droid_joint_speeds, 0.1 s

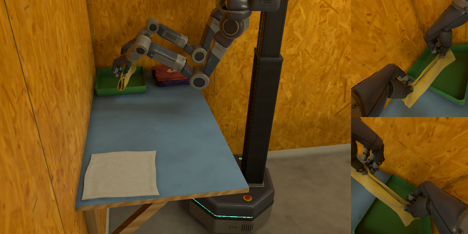R joints -11 33 -5 88 -3 -78 9, 598 -75 947, 11 3 -99, 99 13 11, 2, tips 15 36 125, 22 52 126, 4 54 125, -12 45 120, -28 49 109. L joints -22 33 24 88 13 -77 -20, 592 75 946, 10 -23 -97, -92 36 -18, 1, tips 13 -44 124, 16 -60 126, 4 -60 123, -13 -57 120, -28 -57 109. Torso joints 610. Base. Camera 235 1554 1564, 6 -86 -50, -100 -6 -1

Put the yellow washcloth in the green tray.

[0.06, 0.05, 0.02, -0.07, 0.05, 0.03, -0.07, 1.00, 0.000, 0.000, 0.000, 0.000, 0.000, 0.000, 0.000, 0.000, 0.000, 0.000, 0.000, 0.000, 0.000, 0.000, 0.000, -0.04, 0.08, -0.04, -0.12, -0.06, 0.07, 0.06, 1.00, 0.000, 0.000, 0.000, 0.000, 0.000, 0.000, 0.000, 0.000, 0.000, 0.000, 0.000, 0.000, 0.000, 0.000, 0.000, 0.000, 0.000, 0.000, 0.00]
